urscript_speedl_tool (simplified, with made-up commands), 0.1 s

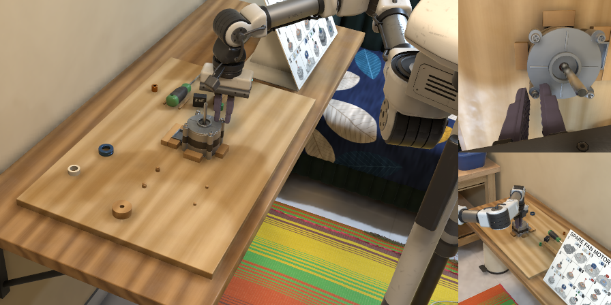R 60 799 1190, 0 100 0, -98 0 18, 14. Base. Camera 898, 6 60 80, 100 -9 0

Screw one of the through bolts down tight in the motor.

speedl(in_tool([-0.002, 0.001, -0.007, -0.01, -0.01, -2.21]), a=5)
rq_move(223)
set_base([0.000, 0.000, 0.00])
